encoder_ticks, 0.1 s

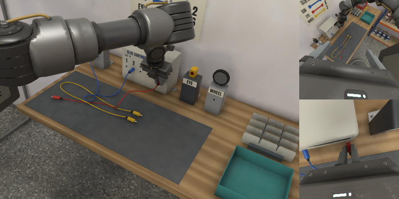R joints 91 39 -121 82 -46 -12 -40, 647 -369 928, 36 -5 -93, -13 -99 0, 13. L joints 124 27 -62 143 -65 8 -28, 331 4 1368, 30 -69 -66, -95 -30 -12, 110. Torso joints 836. Base. Camera -284 -674 1618, 73 27 -63, 39 -92 6
3082,2491,670,2979,1522,1911,1597,13,3463,2357,1344,3671,1314,2138,1730,110,836,0,0,2048

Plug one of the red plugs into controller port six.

3074,2473,672,2933,1529,1928,1583,0,3457,2357,1341,3664,1313,2136,1720,110,836,0,0,2048
